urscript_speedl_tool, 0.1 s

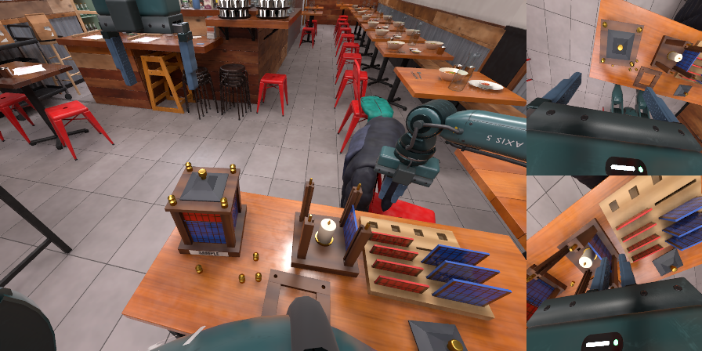R 315 399 373, 1 100 0, 87 -1 -48, 18. L -183 129 401, 0 100 0, 99 0 -17, 110. Base. Camera 639, 0 67 75, 100 0 0

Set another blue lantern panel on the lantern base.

speedl(in_tool([0.000, 0.000, 0.000, 0.00, 0.00, 0.00]), a=5) # right
rq_move(214) # right
speedl(in_tool([0.000, 0.000, 0.000, 0.00, 0.00, 0.00]), a=5) # left
rq_move(0) # left
set_base([0.054, 0.071, -0.20])
